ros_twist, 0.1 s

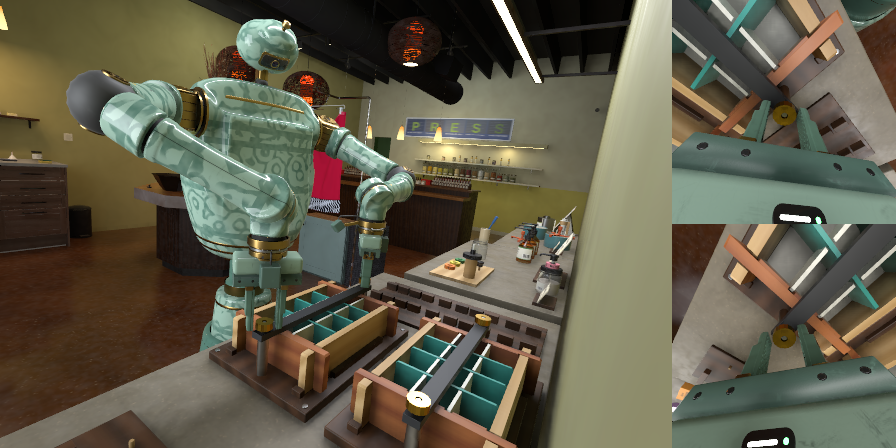R 465 -242 958, 0 0 -100, 45 89 0, 38. L 413 89 957, 0 0 -100, -68 73 0, 38. Base. Camera 929 -568 1245, -68 71 -18, 70 70 10

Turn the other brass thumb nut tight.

right_twist: {linear: {x: 0.000, y: 0.000, z: 0.000}, angular: {x: 0.00, y: 0.00, z: 0.00}}
right_gripper: {position: 0.000}
left_twist: {linear: {x: 0.000, y: 0.000, z: 0.000}, angular: {x: 0.00, y: 0.00, z: 0.00}}
left_gripper: {position: 0.000}
cmd_vel: {linear: {x: 0.000, y: 0.000}, angular: {z: 0.00}}
